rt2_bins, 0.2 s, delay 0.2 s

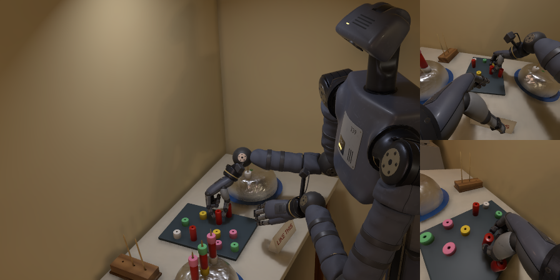R 453 -320 853, 3 41 -91, 100 -7 0, 9, tips 15 29 124, 15 62 125, 7 43 72, -10 40 64, -21 39 58. L 271 -198 926, -15 -65 -75, -98 22 0, 96, tips 15 12 123, 21 -106 124, 4 -106 125, -13 -107 122, -28 -104 102. Camera 559 1065 1907, -6 -88 -48, -99 11 -7

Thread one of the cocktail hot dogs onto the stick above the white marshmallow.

0 125 121 155 128 128 128 255 128 128 128 128 128 128 128 128 128 128 129 127 128 128 128 128 128 128 128 128 128 0 128 128 128 128 128 128 128 128 128 128 128 128 128 128 128
